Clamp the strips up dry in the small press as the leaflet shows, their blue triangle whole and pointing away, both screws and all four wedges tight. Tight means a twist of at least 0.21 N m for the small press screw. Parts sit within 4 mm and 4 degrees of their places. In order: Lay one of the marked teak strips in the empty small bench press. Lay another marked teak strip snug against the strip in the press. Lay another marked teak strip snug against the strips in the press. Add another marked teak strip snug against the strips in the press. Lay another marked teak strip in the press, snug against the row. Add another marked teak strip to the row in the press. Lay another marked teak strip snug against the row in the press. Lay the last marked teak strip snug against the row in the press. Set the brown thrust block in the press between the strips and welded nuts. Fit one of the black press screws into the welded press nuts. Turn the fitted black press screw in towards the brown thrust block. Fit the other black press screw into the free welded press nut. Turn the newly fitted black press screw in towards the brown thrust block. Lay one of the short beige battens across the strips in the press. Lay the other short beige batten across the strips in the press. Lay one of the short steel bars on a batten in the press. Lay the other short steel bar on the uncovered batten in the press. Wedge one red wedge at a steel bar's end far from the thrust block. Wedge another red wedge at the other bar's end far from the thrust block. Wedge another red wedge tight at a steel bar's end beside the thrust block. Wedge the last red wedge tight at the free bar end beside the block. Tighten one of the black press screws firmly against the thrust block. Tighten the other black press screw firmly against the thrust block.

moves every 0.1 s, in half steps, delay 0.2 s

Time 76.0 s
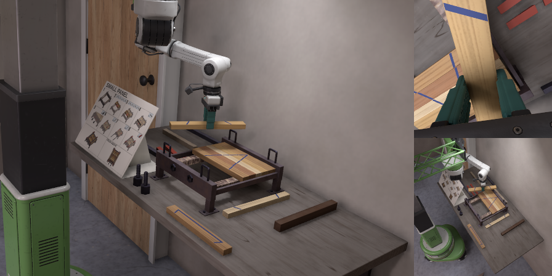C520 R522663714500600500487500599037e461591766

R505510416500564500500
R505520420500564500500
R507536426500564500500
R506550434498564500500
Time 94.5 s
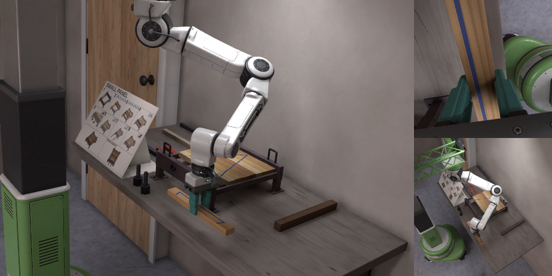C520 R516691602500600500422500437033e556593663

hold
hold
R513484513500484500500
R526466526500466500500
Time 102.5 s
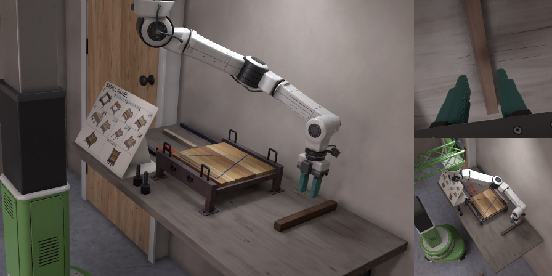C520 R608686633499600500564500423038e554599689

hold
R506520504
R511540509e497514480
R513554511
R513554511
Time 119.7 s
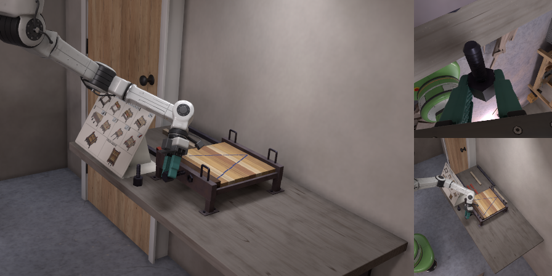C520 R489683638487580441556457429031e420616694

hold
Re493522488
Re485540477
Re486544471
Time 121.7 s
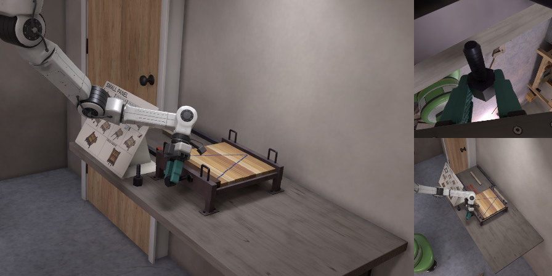C520 R492690640486579441556456429031e418634676

hold
hold
R500498502
R504498504
R508498507
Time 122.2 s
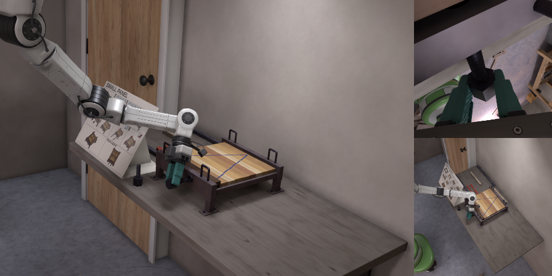C520 R492691640487579441556457429031e418634676

R510498507
R510496507
R508496507
R508498507
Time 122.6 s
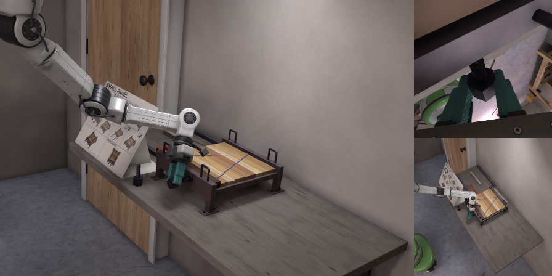C520 R494691642487579441556457429031e420633676

R508498507
R510498507
R510498507
R508498507
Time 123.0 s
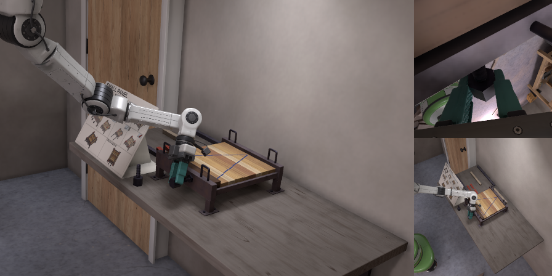C520 R496691643487579441556457429031e422631676

R508498507
R506498504
hold
hold
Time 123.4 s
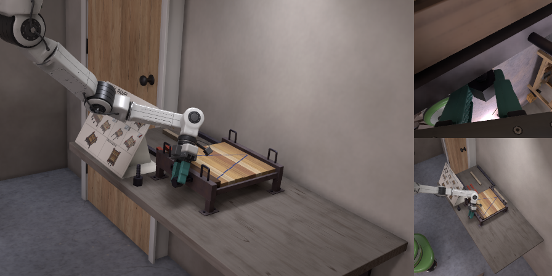C520 R498691644487579441556457429032e424630676

R502498502
hold
R504498502
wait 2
R504498502508500505500
R504498504515500511500
R504498504517500513500
R504500502515500511510
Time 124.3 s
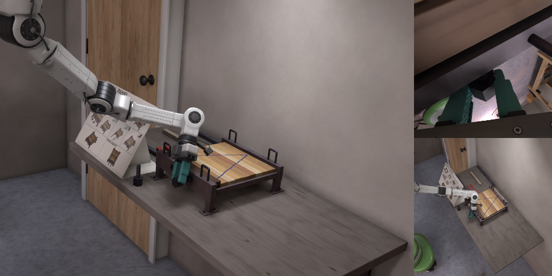C520 R497691644485581443557460428032e426628676

R504500502510500507508
hold
R504500502502500500500
hold
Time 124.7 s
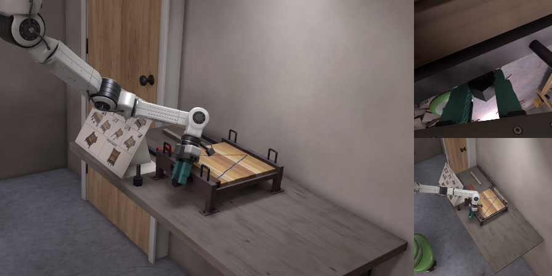C520 R497691645479584450559471425032e428626675

R498500500
R498500500502500498500
R496500500511496485500
R496498500524488471500
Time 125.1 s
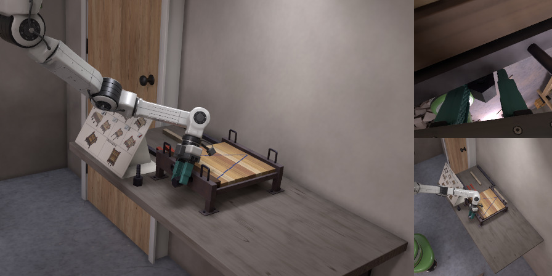C520 R498691645479585451559471425040e429626675

R498498500531484462500
R500498498533484456500
R500498498535484454500e418544505
R502498500535484454500
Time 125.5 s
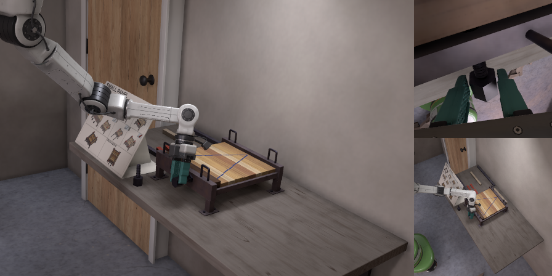C520 R497691645502594466560472425040e412635679

R502498500535484456500
R502498500535482456500
R502498500535482456500
R502498502535482456500
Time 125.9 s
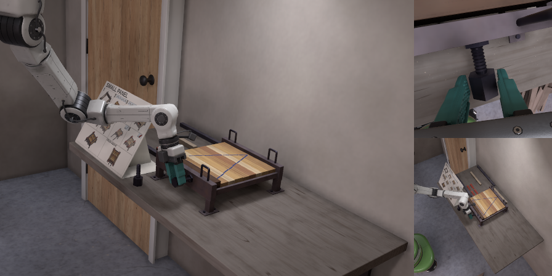C520 R498691645531594489559471425040e400642677

R502498502537484456500
R500496502537484454500
R500496502537482454500
R500498502537482456500
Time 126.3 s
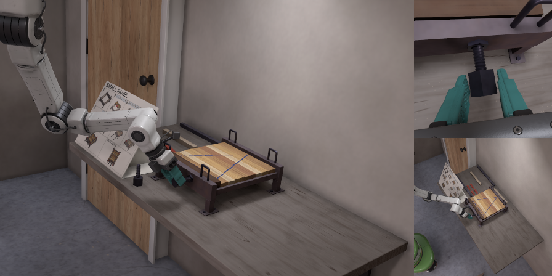C520 R498691645562576520559471425040e384650668

R502498502537482456500
R500498504535482456500
R500498502535482454500e495518448
R500496502537482456500
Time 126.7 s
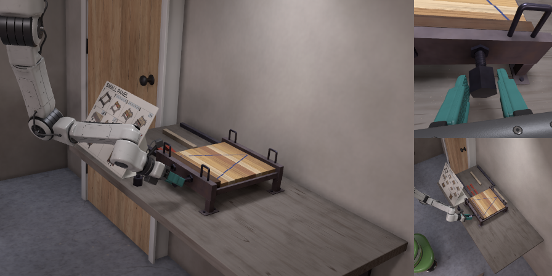C520 R498690646576549542560472425040e380653663

R500496500535484460500
R498496500528486466461
R498498500517492479500
hold
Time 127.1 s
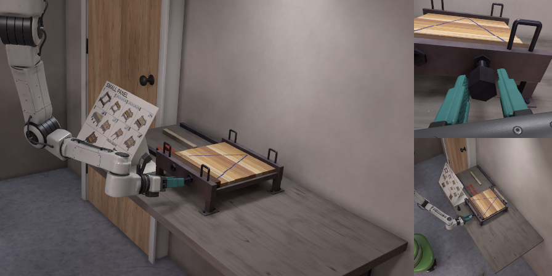C520 R498690646580512559559471425040e380656652

hold
R500498500500500500500
hold
hold
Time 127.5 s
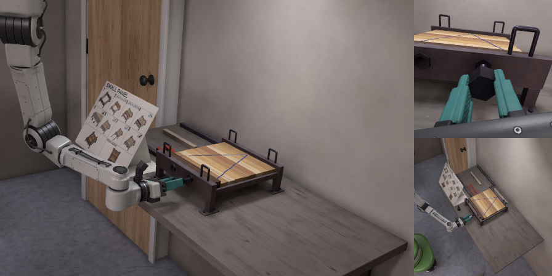C520 R498690646579500562559472425032e381657647

hold
R500498500536500528500e500500498
R500498500573500557500
R502498500590500570500
R502498500590500570500e502500502
